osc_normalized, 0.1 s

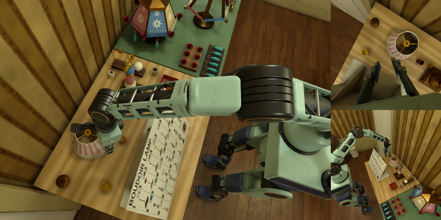R 645 213 170, 10 11 -99, 71 -71 0, 41. Base. Camera 457 373 929, 3 -43 -90, -95 -30 11

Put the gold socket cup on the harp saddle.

[-0.022, 0.098, -0.076, -0.032, 0.019, 0.113, 0.38, 0.000, 0.000, 0.000]
